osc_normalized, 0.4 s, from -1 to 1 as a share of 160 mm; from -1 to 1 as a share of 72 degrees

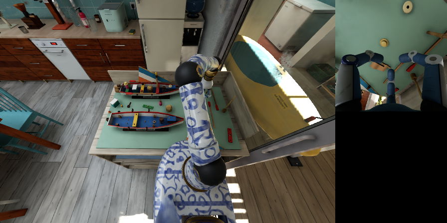R 573 -104 969, 1 2 -100, -1 -100 -2, 38, tips 0 -27 133, 24 13 132, -23 13 133. Base. Head 0 57. Camera 10 151 1594, 55 0 -84, 0 -100 0

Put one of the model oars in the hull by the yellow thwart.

[0.274, -0.647, -0.138, -0.005, 0.008, -0.006, 0.45, 0.000, 0.000, 0.000, 0.000, 0.000, 0.000, 0.000, 0.000, 0.000, 0.000, 0.000, 0.000, 0.000, 0.000]
